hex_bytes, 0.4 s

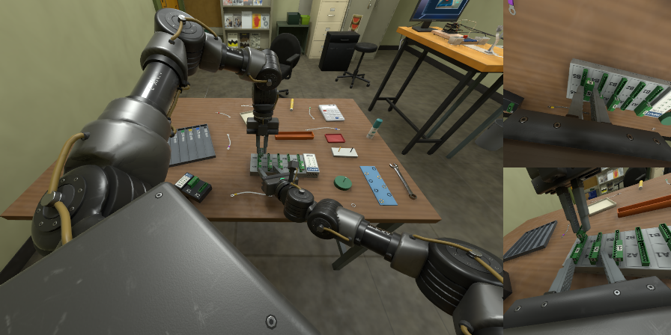R 61 509 449, -32 32 89, 95 11 30, 49. L 39 478 525, 0 97 -25, 100 0 -4, 14. Camera 551, 0 74 67, 100 0 0

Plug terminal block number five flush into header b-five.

8007FE8018018008008C38317DA8738008007FFFFF
